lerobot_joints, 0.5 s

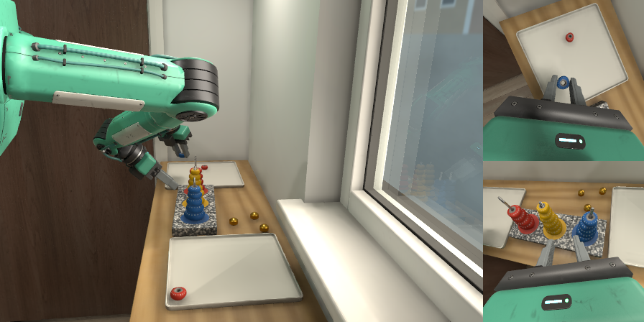R joints 83 -4 -118 108 -150 87 121, 482 122 120, 71 9 -70, 12 -99 -1, 39. L joints 67 65 -91 108 41 -75 -80, 581 436 107, 36 35 -86, 70 -71 1, 25. Torso joints 700. Base. Camera 304 -922 516, 33 89 -30, 94 -34 2
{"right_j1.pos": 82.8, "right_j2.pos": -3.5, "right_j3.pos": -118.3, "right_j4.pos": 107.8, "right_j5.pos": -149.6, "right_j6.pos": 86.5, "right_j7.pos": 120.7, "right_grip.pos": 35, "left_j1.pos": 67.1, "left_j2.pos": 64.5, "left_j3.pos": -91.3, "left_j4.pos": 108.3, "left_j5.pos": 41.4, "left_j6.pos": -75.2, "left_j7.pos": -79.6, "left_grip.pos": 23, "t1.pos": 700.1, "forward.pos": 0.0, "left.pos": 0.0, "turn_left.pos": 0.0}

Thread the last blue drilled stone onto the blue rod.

{"right_j1.pos": 82.5, "right_j2.pos": 8.1, "right_j3.pos": -120.8, "right_j4.pos": 121.0, "right_j5.pos": -148.7, "right_j6.pos": 90.4, "right_j7.pos": 127.3, "right_grip.pos": 35, "left_j1.pos": 69.8, "left_j2.pos": 60.0, "left_j3.pos": -92.0, "left_j4.pos": 119.1, "left_j5.pos": 40.5, "left_j6.pos": -78.8, "left_j7.pos": -85.1, "left_grip.pos": 14, "t1.pos": 700.1, "forward.pos": 0.0, "left.pos": 0.1, "turn_left.pos": 0.0}
